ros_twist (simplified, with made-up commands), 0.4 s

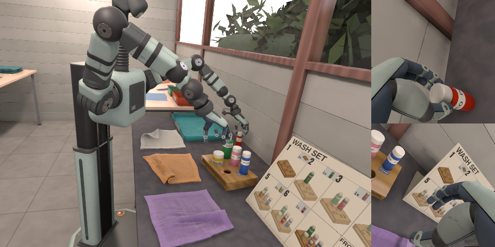R 514 -176 254, 1 0 -100, 94 33 1, 49, tips 13 8 105, 20 70 105, 6 70 105, -8 34 55. L 602 381 83, 0 -1 -100, -97 25 -1, 25, tips 13 -17 105, 21 -55 106, 5 -54 106, -9 -34 55. Base. Camera 586 -918 578, -22 91 -34, 96 27 8

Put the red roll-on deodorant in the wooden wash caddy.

right_twist: {linear: {x: 0.000, y: 0.000, z: 0.000}, angular: {x: 0.00, y: 0.00, z: 0.00}}
right_gripper: {position: 0.049}
right_thumb: {thumb_x: 0.000, thumb_y: 0.000, thumb_z: 0.000}
right_index: {index_x: 0.000, index_y: 0.000, index_z: 0.000}
right_middle: {middle_x: 0.000, middle_y: 0.000, middle_z: 0.000}
right_ring: {ring_x: 0.000, ring_y: 0.000, ring_z: 0.000}
left_twist: {linear: {x: 0.002, y: -0.005, z: 0.014}, angular: {x: 0.00, y: 0.00, z: -0.01}}
left_gripper: {position: 0.008}
left_thumb: {thumb_x: 0.005, thumb_y: -0.053, thumb_z: -0.016}
left_index: {index_x: -0.005, index_y: 0.020, index_z: -0.007}
left_middle: {middle_x: 0.000, middle_y: 0.021, middle_z: -0.013}
left_ring: {ring_x: 0.000, ring_y: 0.000, ring_z: -0.008}
cmd_vel: {linear: {x: 0.000, y: 0.000}, angular: {z: 0.000}}
